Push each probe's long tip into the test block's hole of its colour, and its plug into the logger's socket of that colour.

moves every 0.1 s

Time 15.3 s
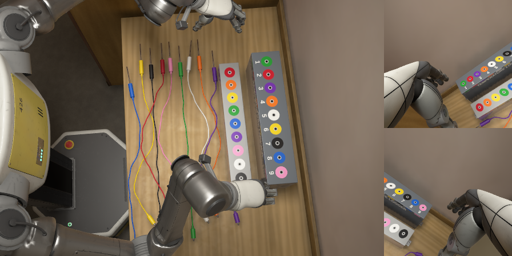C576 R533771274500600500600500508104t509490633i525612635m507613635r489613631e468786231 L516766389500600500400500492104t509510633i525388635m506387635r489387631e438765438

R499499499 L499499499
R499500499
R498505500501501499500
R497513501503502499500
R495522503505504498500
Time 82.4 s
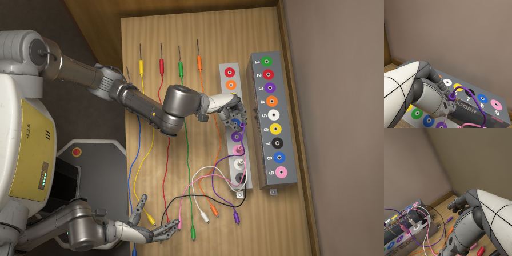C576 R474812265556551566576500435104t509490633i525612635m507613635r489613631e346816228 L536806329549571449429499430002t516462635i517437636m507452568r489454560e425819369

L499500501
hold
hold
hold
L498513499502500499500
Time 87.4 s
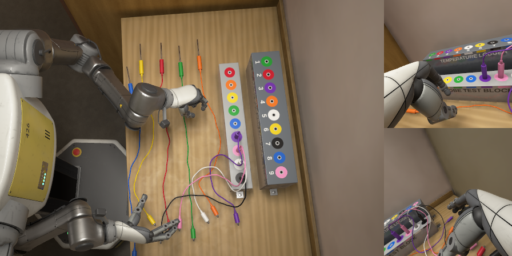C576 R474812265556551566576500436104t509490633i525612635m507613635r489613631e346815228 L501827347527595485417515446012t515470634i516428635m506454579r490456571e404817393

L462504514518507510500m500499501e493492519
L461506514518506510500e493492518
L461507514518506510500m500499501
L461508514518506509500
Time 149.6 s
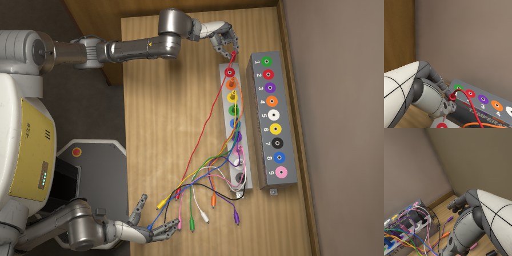C576 R474812265556551566576500435104t509490633i525612635m507613635r489613631e346816228 L530806389551570450429501430003t516463635i518437635m507451568r489453560e410816392

L500499499500500500500t501485496
Lt501485495
Lt501485495
Lt501485495
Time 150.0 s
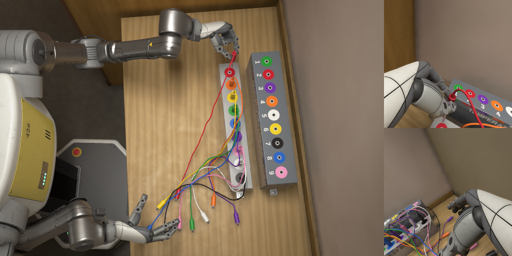C576 R474812265556551566576500435104t509490633i525612635m507613635r489613631e346816228 L531806389551570450429501430003t516463635i518437635m507451568r489453560e410816392

Lt501485495
Lt501485495
Lt501485496
L499507499499500501500t502485496
L499520498497500503500t502485495
L499525498497500503500t502485495
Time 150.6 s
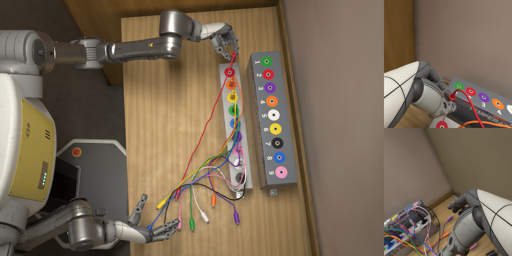C576 R474812265556551566576500435104t509490633i525612635m507613635r489613631e346816228 L531810389549570449429499430003t516463635i518437635m507451568r489453560e409816391

L499518499t502485495
L499509499t502485495
L498505499t502485495
L498504499t502485495
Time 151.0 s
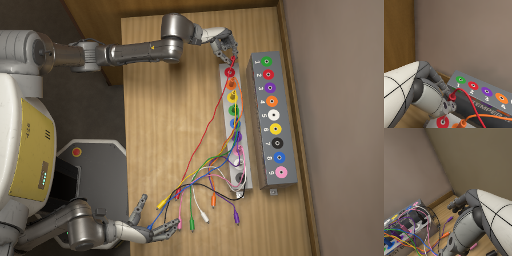C576 R474812265556551566576500435104t509490633i525612635m507613635r489613631e346816228 L531815389548570448429497430003t516462635i518437635m507451568r489453560e408817390

Lt502485495
Lt502485495
Lt502485495
hold
L499501499t502481493i502518493
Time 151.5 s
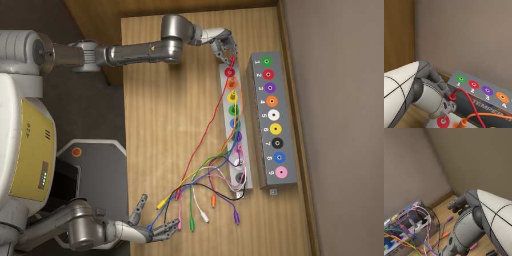C576 R474812265556551566576500435104t509490633i525612635m507613635r489613631e346816228 L531816389548570448429497430003t516462635i518437635m507451568r489453560e407818390

L499507499t503479493i503519493
L499511499t502479493
L499513499t502479493
L499512499t502480493i502520492
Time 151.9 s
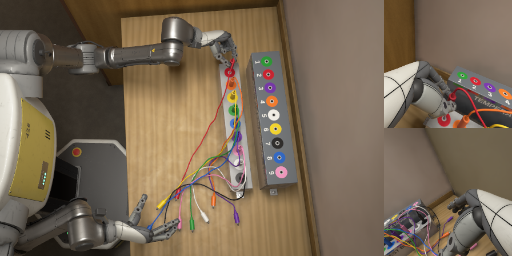C576 R474812265556551566576500435104t509490633i525612635m507613635r489613631e346816228 L531821388548570448429497430002t516462635i518436636m507451568r489453560e406818388

L499512500t502480493i502520492
L499512500t502480493
L499515499t503476491i504524490
L499515499t503472488i505528487
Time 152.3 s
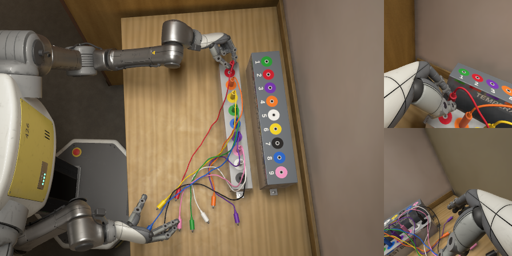C576 R474812265556551566576500435104t509490633i525612635m507613635r489613631e346816228 L531825389549570448429497430002t516462635i520437636m507451568r489453560e405819387

L499518499t504468486i503531484
L500518498t505465483i499534481
L500518499t506462481i504538478
L500518499t507459478i507539477
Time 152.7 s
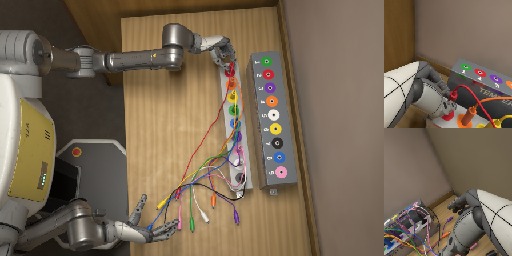C576 R474812265556551566576500435104t509490633i525612635m507613635r489613631e346816228 L531831389549570448429498430001t516462635i518438635m507451568r489453560e404820385

L500518498t507459478i507538478
L500516498t507458478
L501511498t507459478
Lt507459478
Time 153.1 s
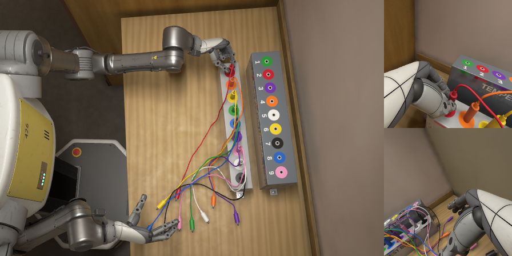C576 R474812265556551566576500435104t509490633i525612635m507613635r489613631e346816228 L531834389549570448429498430001t516462635i518438635m507451568r489453560e403820384

Lt507459478
Lt507459478
L500504498t507459478
L500501499t507459478
L500500499t507459478
Lt507459478
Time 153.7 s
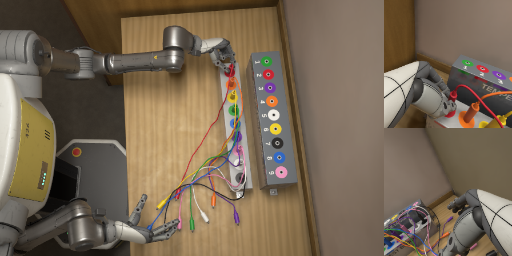C576 R474812265556551566576500435104t509490633i525612635m507613635r489613631e346816228 L531834389549570448429497430002t516462634i518438635m507451568r489453560e403820384

Lt507458478
Lt507458478
Lt507458478
Lt503477492i503520492
Lt500500499i500501500
Lt500501500i500499500
hold
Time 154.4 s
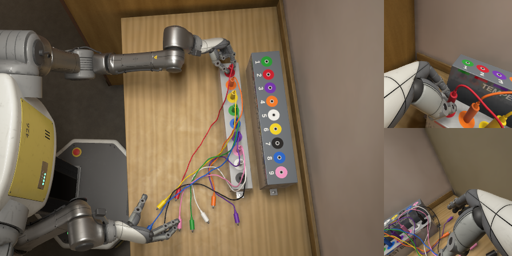C576 R474812265556551566576500435104t509490633i525612635m507613635r489613631e346816228 L531834389549570448429497430005t516465635i518436635m507451568r489453560e403820384

Li500499500
Lt500500499
Lt499504499i499495499m500500501r500500501
Lt499507499i499491499m500500502r500502505
Lt499505500i499492500m500502507r500501505
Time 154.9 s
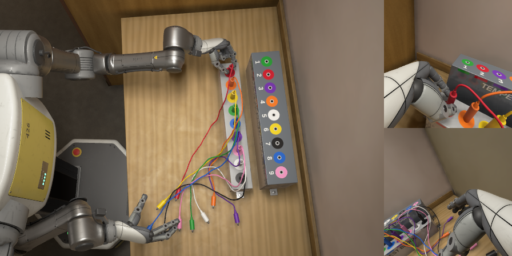C576 R474812265556551566576500435104t509490633i525612635m507613635r489613631e346816228 L531834388548570448429497430011t515468634i517432634m507451568r489454561e403820384

Lt500502500i499497501m499502509r500501506
Lt500499500i499501501m499502508r500501506
Lm500501504
Li500502500m500500502r500501504
